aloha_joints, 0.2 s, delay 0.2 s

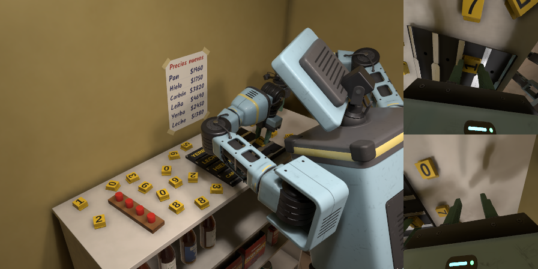R joints 143 33 -124 81 -62 79 26, 571 -246 63, 1 1 -100, 20 -98 -1, 44. L joints 116 4 -83 89 -94 97 2, 468 -53 38, 14 1 -99, -98 -14 -14, 33. Torso joints 442. Base. Camera -335 820 766, 70 -50 -52, -59 -81 -1
[2.024, 0.072, -1.445, 1.554, -1.649, 1.699, 0.042, 0.30, 2.499, 0.577, -2.166, 1.415, -1.080, 1.379, 0.453, 0.40, 0.442, 0.000, 0.000, 0.000]

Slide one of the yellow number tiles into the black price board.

[1.992, 0.064, -1.416, 1.453, -1.565, 1.716, -0.038, 0.22, 2.499, 0.577, -2.166, 1.416, -1.080, 1.379, 0.453, 0.40, 0.442, 0.000, 0.000, 0.000]
